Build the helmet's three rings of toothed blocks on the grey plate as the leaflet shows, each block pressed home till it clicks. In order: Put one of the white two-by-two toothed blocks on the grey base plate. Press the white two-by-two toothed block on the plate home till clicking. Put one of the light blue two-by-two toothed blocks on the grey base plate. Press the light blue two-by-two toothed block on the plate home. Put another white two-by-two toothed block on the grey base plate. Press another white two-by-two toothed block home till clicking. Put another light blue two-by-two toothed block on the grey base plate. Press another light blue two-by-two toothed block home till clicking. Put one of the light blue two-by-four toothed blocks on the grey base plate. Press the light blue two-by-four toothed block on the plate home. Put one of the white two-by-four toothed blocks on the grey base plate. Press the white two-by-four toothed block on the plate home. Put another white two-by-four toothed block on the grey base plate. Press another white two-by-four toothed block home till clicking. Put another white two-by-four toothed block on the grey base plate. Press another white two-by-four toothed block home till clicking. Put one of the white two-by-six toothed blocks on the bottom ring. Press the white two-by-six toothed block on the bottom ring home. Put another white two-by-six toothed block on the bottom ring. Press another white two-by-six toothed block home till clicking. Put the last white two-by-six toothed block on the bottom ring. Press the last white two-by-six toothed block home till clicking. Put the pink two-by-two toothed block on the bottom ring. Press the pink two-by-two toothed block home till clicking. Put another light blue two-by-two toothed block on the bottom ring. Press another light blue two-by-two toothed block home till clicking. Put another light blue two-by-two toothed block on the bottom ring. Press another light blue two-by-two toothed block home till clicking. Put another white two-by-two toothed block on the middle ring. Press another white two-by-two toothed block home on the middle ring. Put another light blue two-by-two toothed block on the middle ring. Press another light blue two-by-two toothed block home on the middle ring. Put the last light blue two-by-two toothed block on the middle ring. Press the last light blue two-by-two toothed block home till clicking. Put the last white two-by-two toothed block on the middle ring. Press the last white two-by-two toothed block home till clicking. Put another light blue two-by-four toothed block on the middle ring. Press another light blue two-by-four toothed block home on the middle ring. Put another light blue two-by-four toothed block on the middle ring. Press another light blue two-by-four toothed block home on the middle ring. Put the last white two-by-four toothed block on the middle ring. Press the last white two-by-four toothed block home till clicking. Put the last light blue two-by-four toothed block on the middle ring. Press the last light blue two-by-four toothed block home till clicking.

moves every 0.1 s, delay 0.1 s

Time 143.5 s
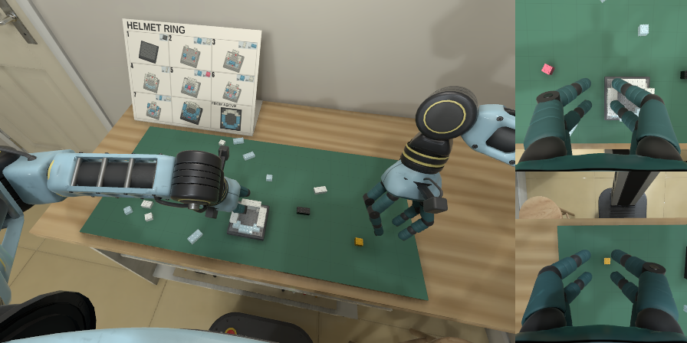C553 R563607297492593463402500519027t519478631i519521631m481522631r481478631e618552259 L482621319508593536598499480027t519522631i519478631m481478631r481522631e401572298 E510553

L502515500
L502517500
L500516500
L498515500r500505504
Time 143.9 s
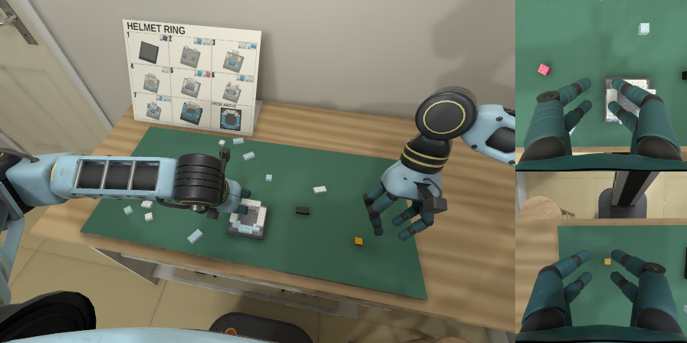C553 R562607297492593464402499519027t519478631i519521631m481522631r481478631e617553260 L482623320509593537598499481027t519522631i519478631m481478631r481518628e401574299 E510553

Lr500508506
L496513500r500509507
Lr500511507
Lr500512508
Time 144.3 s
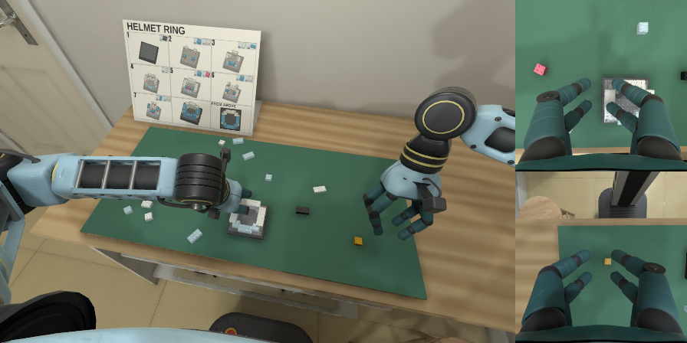C553 R562607297492593464402499519027t519478631i519521631m481522631r481478631e617553260 L483624320509593536598497481027t519522631i519478631m481478631r481515627e401574299 E510553

Lr500514508
Lr500515508
Lr500517508
Lr500518508
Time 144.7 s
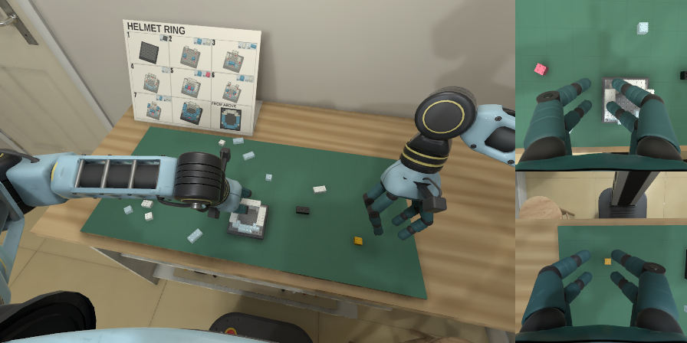C553 R562607297492593464402499519027t519478631i519521631m481522631r481478631e617553261 L483624320510593536598497481027t519522631i519478631m481478631r481516628e401574299 E510553

Lr500519508
Lr500520507
Lr500521506
Lr500522506
L498511501r500523506
L498503501
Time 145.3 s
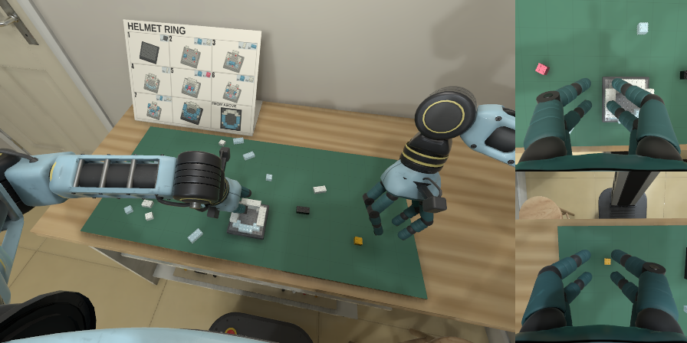C553 R563607297492593464402499519027t519478631i519521631m481522631r481478631e617553261 L483623320510593536598497480027t519522631i519478631m481478631r481516630e401573299 E510553

L493495505502503503500r500524505
L484487513502508502500r500524504
L472487525502516501500
L459494535501524501500r500511500
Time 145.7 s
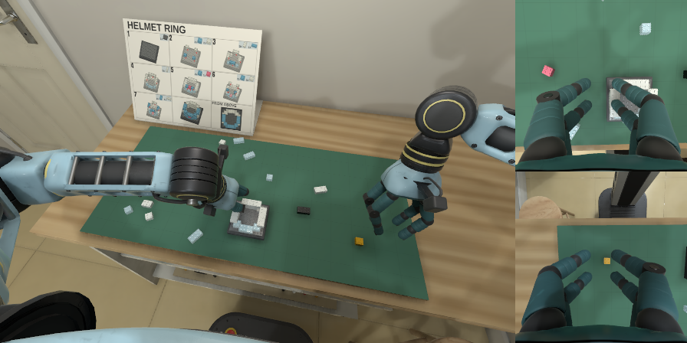C553 R563606297492593463402500519027t519478631i519521631m481522631r481478631e618552260 L481621321509593535597499477027t519522631i519478631m481478631r481528635e399571297 E510553

L452504538501528500500r500490497
L453512536502526500500r500484496
L463515528502520499500r500485497
L475517519501514500500r500491498
